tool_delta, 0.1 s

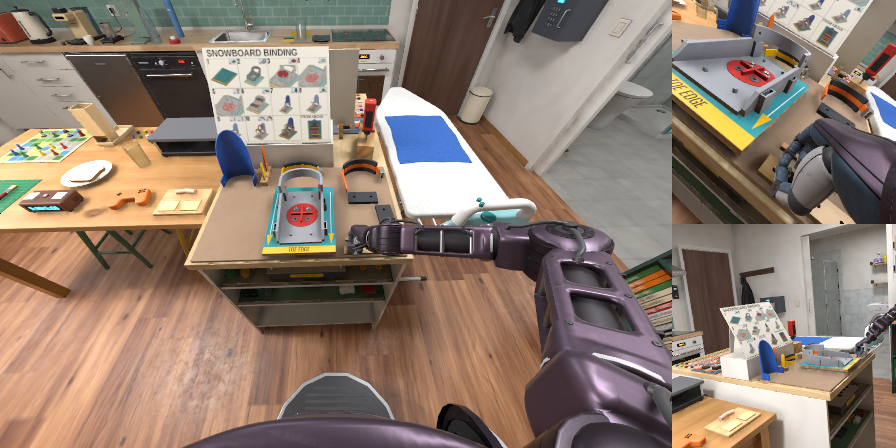R 44 550 364, -25 97 -4, -17 0 99, 0, tips 15 31 90, 16 44 92, 5 37 57, -8 35 51, -18 34 46. Base. Head 0 50. Camera 572, 0 77 64, 100 0 0

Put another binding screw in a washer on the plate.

R501500495500499499500t500502499i501497498m500500500r500500500l500500500 B500500500
